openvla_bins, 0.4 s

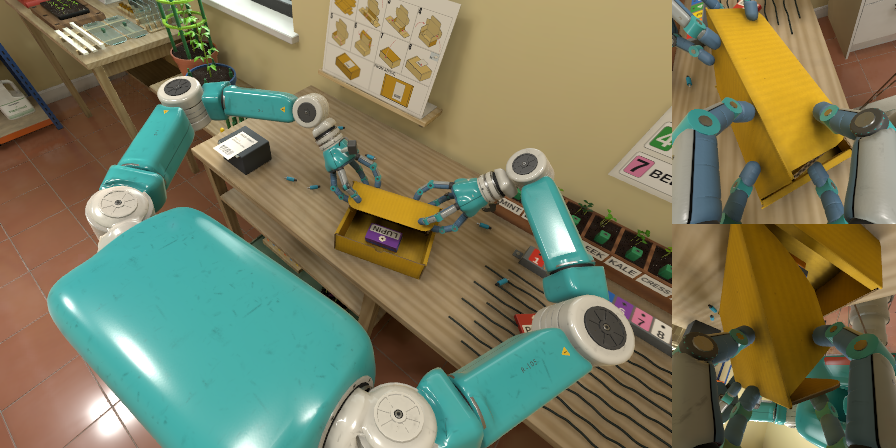R 208 -26 738, -73 34 59, -43 44 -79, 68, tips 0 -41 123, 41 0 124, 0 41 123, -41 0 123. L 61 -78 773, 54 80 27, -30 48 -83, 68, tips 0 41 123, 41 0 123, 0 -40 123, -41 0 123. Base. Camera 733, 3 -61 -79

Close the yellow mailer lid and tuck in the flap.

121 154 131 192 150 119 135 128 128 128 128 128 127 128 128 127 128 128 128 119 153 133 190 148 105 137 128 128 128 128 128 128 128 128 128 127 128 129 128 128 128
